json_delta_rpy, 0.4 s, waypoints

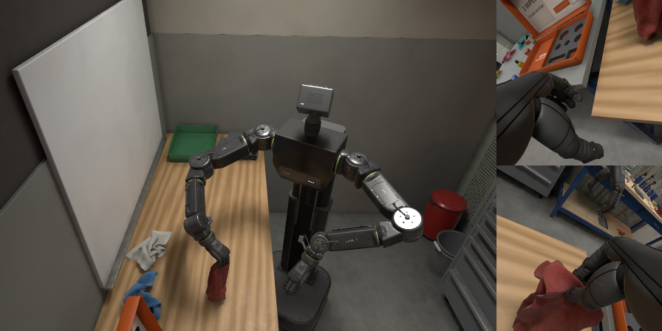R 555 -117 191, 0 0 -100, -9 100 0, 3, tips 12 27 105, 18 43 106, 4 44 107, -11 40 103, -23 40 92. L 489 158 172, 0 -2 -100, -95 32 0, 59, tips 12 -3 104, 18 -76 105, 3 -75 105, -11 -76 102, -23 -74 92. Base. Camera 1221 365 1254, -70 -40 -59, -51 86 2

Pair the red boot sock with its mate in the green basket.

{"right": {"position": {"x": -6.6, "y": -14.5, "z": 68.3}, "rotation": {"roll": -0.1, "pitch": 0.1, "yaw": -27.9}, "grip": 0.00, "thumb": {"thumb_x": 7.2, "thumb_y": 42.7, "thumb_z": -25.1}, "index": {"index_x": -3.4, "index_y": -24.2, "index_z": -14.1}, "middle": {"middle_x": 0.5, "middle_y": -14.0, "middle_z": -7.7}, "ring": {"ring_x": 0.6, "ring_y": -1.4, "ring_z": -1.0}, "little": {"little_x": -0.8, "little_y": 0.4, "little_z": -0.1}}, "left": {"position": {"x": -0.1, "y": -0.1, "z": 0.0}, "index": {"index_x": 0.0, "index_y": -0.2, "index_z": 0.0}, "middle": {"middle_x": 0.0, "middle_y": -0.6, "middle_z": 0.0}, "ring": {"ring_x": 0.0, "ring_y": -0.6, "ring_z": 0.0}, "little": {"little_x": -0.7, "little_y": -2.9, "little_z": -1.3}}}
